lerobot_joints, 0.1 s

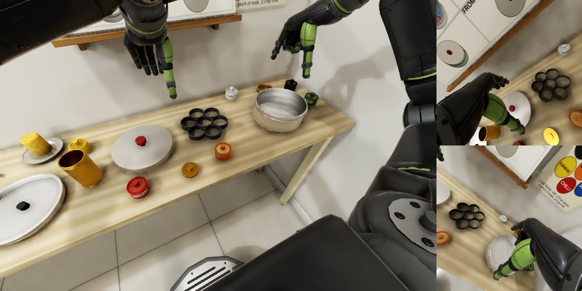R joints 76 74 -30 107 84 -102 26, 418 -396 251, -1 6 -100, 100 2 -1, 72, tips 15 -12 123, 15 105 124, 6 43 74, -10 40 66, -22 39 60. L joints 113 1 -81 81 75 -96 78, 483 -93 246, 0 0 -100, -100 0 0, 96, tips 15 12 123, 21 -106 124, 4 -106 125, -13 -107 122, -28 -104 102. Torso joints 307. Base. Camera 92 -37 452, 59 -29 -76, -44 -90 0
{"right_j1.pos": 75.6, "right_j2.pos": 74.4, "right_j3.pos": -30.0, "right_j4.pos": 106.6, "right_j5.pos": 84.3, "right_j6.pos": -101.6, "right_j7.pos": 25.9, "right_grip.pos": 75, "right_thumb_x.pos": 15.1, "right_thumb_y.pos": -12.3, "right_thumb_z.pos": 123.0, "right_index_x.pos": 15.4, "right_index_y.pos": 105.3, "right_index_z.pos": 123.8, "right_middle_x.pos": 6.0, "right_middle_y.pos": 43.4, "right_middle_z.pos": 74.1, "right_ring_x.pos": -10.2, "right_ring_y.pos": 39.9, "right_ring_z.pos": 65.9, "right_little_x.pos": -21.7, "right_little_y.pos": 39.0, "right_little_z.pos": 60.2, "left_j1.pos": 113.3, "left_j2.pos": 1.2, "left_j3.pos": -81.0, "left_j4.pos": 81.2, "left_j5.pos": 75.1, "left_j6.pos": -96.3, "left_j7.pos": 78.1, "left_grip.pos": 100, "left_thumb_x.pos": 15.0, "left_thumb_y.pos": 12.0, "left_thumb_z.pos": 123.1, "left_index_x.pos": 21.1, "left_index_y.pos": -105.6, "left_index_z.pos": 124.2, "left_middle_x.pos": 4.0, "left_middle_y.pos": -106.2, "left_middle_z.pos": 125.3, "left_ring_x.pos": -12.6, "left_ring_y.pos": -106.9, "left_ring_z.pos": 121.5, "left_little_x.pos": -28.1, "left_little_y.pos": -104.4, "left_little_z.pos": 102.2, "t1.pos": 306.7, "forward.pos": 0.0, "left.pos": 0.0, "turn_left.pos": 0.0}

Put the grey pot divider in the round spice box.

{"right_j1.pos": 80.3, "right_j2.pos": 71.8, "right_j3.pos": -35.1, "right_j4.pos": 107.7, "right_j5.pos": 82.3, "right_j6.pos": -101.9, "right_j7.pos": 27.4, "right_grip.pos": 75, "right_thumb_x.pos": 14.9, "right_thumb_y.pos": -11.9, "right_thumb_z.pos": 123.1, "right_index_x.pos": 15.8, "right_index_y.pos": 105.6, "right_index_z.pos": 124.2, "right_middle_x.pos": 6.0, "right_middle_y.pos": 43.4, "right_middle_z.pos": 73.9, "right_ring_x.pos": -10.2, "right_ring_y.pos": 40.0, "right_ring_z.pos": 65.8, "right_little_x.pos": -21.4, "right_little_y.pos": 39.0, "right_little_z.pos": 60.0, "left_j1.pos": 113.2, "left_j2.pos": 1.2, "left_j3.pos": -81.1, "left_j4.pos": 81.4, "left_j5.pos": 74.9, "left_j6.pos": -96.2, "left_j7.pos": 78.3, "left_grip.pos": 100, "left_thumb_x.pos": 15.0, "left_thumb_y.pos": 12.0, "left_thumb_z.pos": 123.1, "left_index_x.pos": 21.1, "left_index_y.pos": -105.6, "left_index_z.pos": 124.2, "left_middle_x.pos": 4.0, "left_middle_y.pos": -106.2, "left_middle_z.pos": 125.3, "left_ring_x.pos": -12.6, "left_ring_y.pos": -106.9, "left_ring_z.pos": 121.5, "left_little_x.pos": -28.1, "left_little_y.pos": -104.4, "left_little_z.pos": 102.2, "t1.pos": 308.1, "forward.pos": -0.1, "left.pos": -0.2, "turn_left.pos": 0.0}
